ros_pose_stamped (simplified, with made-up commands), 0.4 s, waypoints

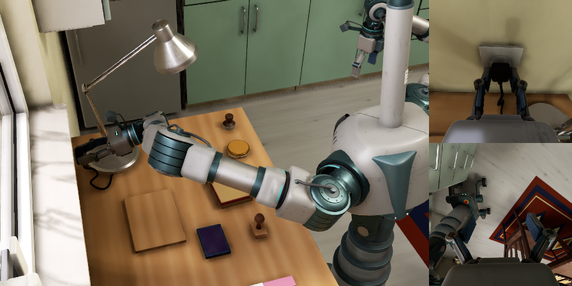R 300 -416 208, 0 1 -100, 0 -100 -1, 96. L 700 405 163, 53 81 -26, 84 -55 1, 35. Base. Camera -277 971 1148, 49 -57 -66, -75 -66 0
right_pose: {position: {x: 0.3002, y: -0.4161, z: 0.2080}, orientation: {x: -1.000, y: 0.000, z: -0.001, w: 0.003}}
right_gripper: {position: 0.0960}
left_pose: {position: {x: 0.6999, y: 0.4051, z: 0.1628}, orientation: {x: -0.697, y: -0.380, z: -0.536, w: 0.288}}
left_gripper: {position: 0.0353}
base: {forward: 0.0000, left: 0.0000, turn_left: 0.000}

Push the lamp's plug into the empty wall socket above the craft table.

right_pose: {position: {x: 0.3002, y: -0.4158, z: 0.2081}, orientation: {x: -1.000, y: 0.000, z: 0.000, w: 0.002}}
left_pose: {position: {x: 0.7071, y: 0.4160, z: 0.1646}, orientation: {x: -0.693, y: -0.381, z: -0.541, w: 0.287}}
left_gripper: {position: 0.0000}
base: {forward: 0.0001, left: 0.0002, turn_left: 0.000}
